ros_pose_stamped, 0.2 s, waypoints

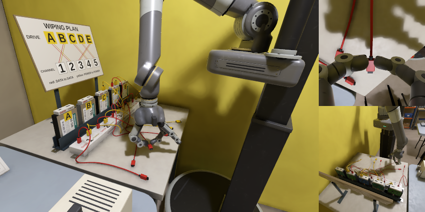R 265 337 63, -3 -5 -100, -54 -84 6, 7, tips 0 -17 158, 30 111 168, 0 13 161, -30 116 165. Base. Camera -53 755 454, 52 -76 -39, -80 -59 8
pose: {position: {x: 0.2651, y: 0.3375, z: 0.0627}, orientation: {x: 0.959, y: -0.282, z: -0.008, w: 0.029}}
gripper: {position: 0.0073}
thumb: {thumb_x: 0.0000, thumb_y: -0.0174, thumb_z: 0.1582}
index: {index_x: 0.0303, index_y: 0.1110, index_z: 0.1675}
middle: {middle_x: 0.0000, middle_y: 0.0132, middle_z: 0.1606}
ring: {ring_x: -0.0303, ring_y: 0.1155, ring_z: 0.1646}
base: {forward: 0.0000, left: 0.0000, turn_left: 0.000}

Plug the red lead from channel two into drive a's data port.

pose: {position: {x: 0.2655, y: 0.3383, z: 0.0630}, orientation: {x: 0.959, y: -0.281, z: -0.009, w: 0.029}}
gripper: {position: 0.0000}
thumb: {thumb_x: 0.0000, thumb_y: -0.0099, thumb_z: 0.1542}
index: {index_x: 0.0303, index_y: 0.1075, index_z: 0.1698}
middle: {middle_x: 0.0000, middle_y: 0.0007, middle_z: 0.1536}
ring: {ring_x: -0.0303, ring_y: 0.1111, ring_z: 0.1676}
